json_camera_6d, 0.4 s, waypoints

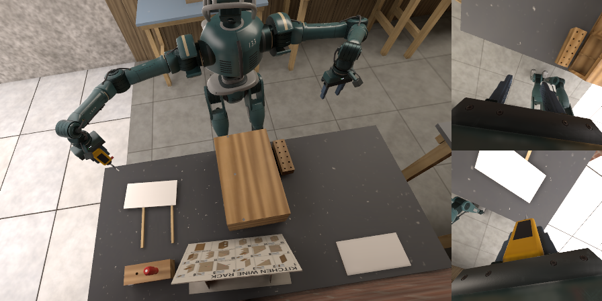R -535 26 1001, 9 48 87, -67 67 -30, 42. L 449 -244 997, 6 49 87, -96 26 -8, 58. Base. Camera 1105, -8 -48 -87
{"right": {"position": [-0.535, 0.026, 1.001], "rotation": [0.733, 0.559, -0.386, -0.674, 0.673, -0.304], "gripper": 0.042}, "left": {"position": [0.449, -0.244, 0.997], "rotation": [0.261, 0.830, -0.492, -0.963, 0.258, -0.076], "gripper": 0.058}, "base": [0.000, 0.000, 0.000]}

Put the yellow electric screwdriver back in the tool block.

{"right": {"position": [-0.535, 0.025, 1.000], "rotation": [0.733, 0.559, -0.387, -0.674, 0.673, -0.305], "gripper": 0.032}, "left": {"position": [0.449, -0.244, 0.997], "rotation": [0.261, 0.830, -0.492, -0.963, 0.258, -0.076], "gripper": 0.058}, "base": [-0.013, -0.053, 0.095]}
